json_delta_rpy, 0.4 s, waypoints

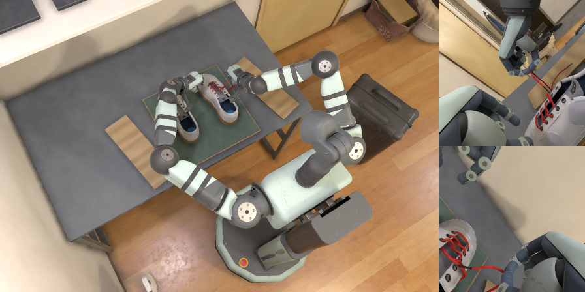R 572 -73 911, 21 -8 -97, 98 -2 22, 0, tips 15 34 91, 16 44 92, 5 37 53, -8 36 47. L 597 63 927, 5 -29 -95, -27 92 -30, 9, tips 13 -24 104, 13 -55 105, 5 -37 63, -8 -34 56. Base. Camera -35 455 2260, 26 -23 -94, -52 -85 6

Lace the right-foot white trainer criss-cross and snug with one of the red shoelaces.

{"right": {"position": {"x": 1.9, "y": -2.5, "z": -6.0}, "thumb": {"thumb_x": 1.1, "thumb_y": 7.7, "thumb_z": -4.7}, "index": {"index_x": 0.9, "index_y": -6.5, "index_z": -3.9}, "middle": {"middle_x": 0.0, "middle_y": 0.0, "middle_z": -0.1}, "ring": {"ring_x": 0.0, "ring_y": -0.7, "ring_z": 0.6}}, "left": {"position": {"x": 0.1, "y": 0.0, "z": -0.1}, "thumb": {"thumb_x": 0.1, "thumb_y": 0.5, "thumb_z": -0.1}, "index": {"index_x": 0.0, "index_y": -0.7, "index_z": 0.2}, "middle": {"middle_x": -0.1, "middle_y": -0.5, "middle_z": -0.4}, "ring": {"ring_x": 0.0, "ring_y": -0.3, "ring_z": -0.4}}, "base": {"forward": -0.1, "left": 0.0, "turn_left": 0.0}}
